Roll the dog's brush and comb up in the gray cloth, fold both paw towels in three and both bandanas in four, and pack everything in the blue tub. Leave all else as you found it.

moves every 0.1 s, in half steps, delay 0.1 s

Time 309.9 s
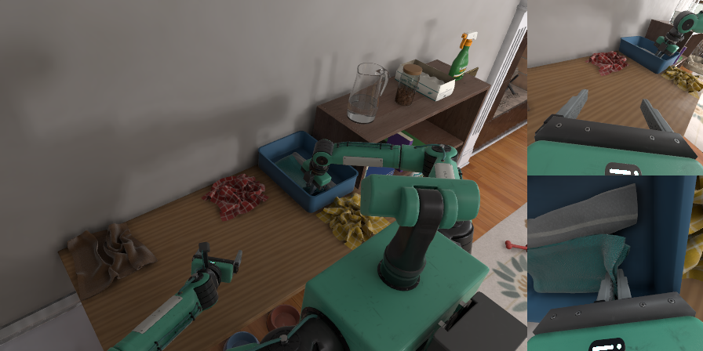C541 R556783550489598514558517420009e648711513 L479756456515538591599500483099e424717328

R509498491497498496500
R510500489496498495500
R509500487496500495500
R509500487495500497500
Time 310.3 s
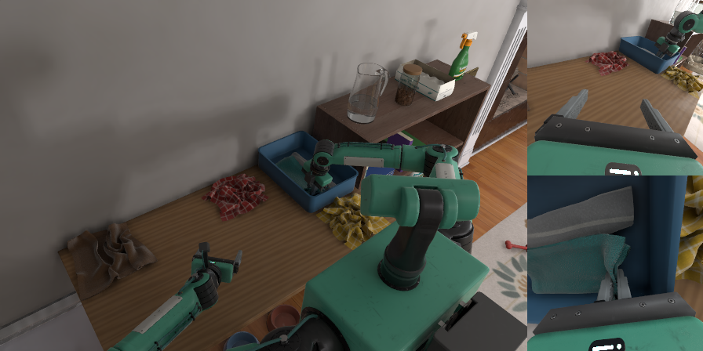C541 R558783549490599512559515421009e649711512 L479756456515538591599500483099e424717328

R508498488495500497500
R506498492
hold
hold
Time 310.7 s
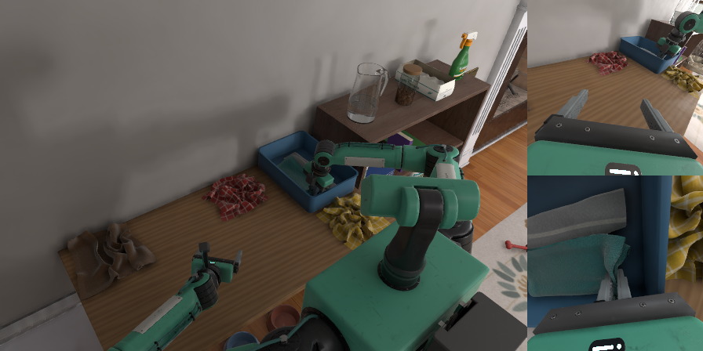C541 R559784547492599510559512420009e650711512 L479756456515538591599500483099e424717328

hold
hold
R501498498500500500517
hold
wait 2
